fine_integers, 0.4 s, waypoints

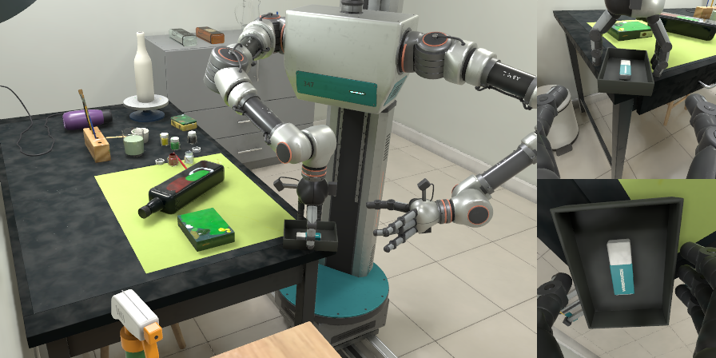R 512 121 31, 0 0 -100, -89 -46 0, 103, tips 0 -64 145, 23 57 147, 0 57 147, -23 57 147. L 442 266 72, 45 -87 -17, -89 -46 0, 116, tips 0 69 146, 23 -102 130, 0 -65 147, -23 -102 130. Base. Camera 1539 576 716, -78 -44 -44, -50 86 2
51243,12052,3138,-26819,16342,-60,10333,0,-6378,14471,2303,5749,14699,0,5726,14688,-2303,5745,14674,44222,26620,7227,17066,-10365,14369,11596,0,6853,14564,2303,-10220,12961,0,-6513,14725,-2303,-10219,12962,0,0,0

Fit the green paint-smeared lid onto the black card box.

51353,11712,7626,-26777,16395,-62,12610,0,-7536,14470,2303,7367,14707,0,7335,14698,-2303,7326,14686,44220,26621,7230,17068,-10366,14369,11300,0,6745,14548,2303,-10221,12936,0,-6458,14674,-2303,-10220,12937,-6,-6,-1
